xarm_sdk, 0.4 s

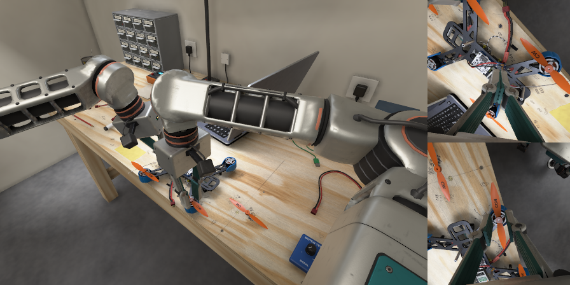R 505 -220 67, -2 0 -100, -65 76 1, 24. L 638 -161 78, 9 -31 -95, 25 93 -28, 0. Camera 168 -259 504, 77 -5 -63, -9 -100 -3
right.set_servo_cartesian([505.3, -220.4, 67.5, 179.3, -0.7, -139.7])
right.set_gripper_position(141)
left.set_servo_cartesian([637.5, -161.0, 77.6, -163.7, 9.3, 167.3])
left.set_gripper_position(0)

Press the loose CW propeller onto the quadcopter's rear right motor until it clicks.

right.set_servo_cartesian([504.3, -240.6, 78.3, 179.4, -0.7, -140.0])
right.set_gripper_position(176)
left.set_servo_cartesian([638.3, -162.0, 66.6, -164.2, 8.8, 167.3])
